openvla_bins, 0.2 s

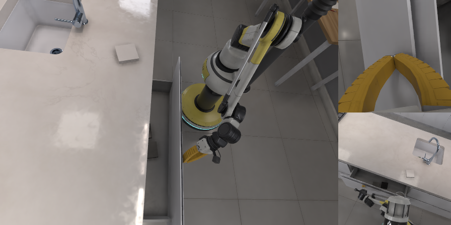R 75 233 859, -67 57 48, -70 -26 -67, 0. Camera 1127, 15 -42 -90

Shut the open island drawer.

97 126 124 128 128 128 1
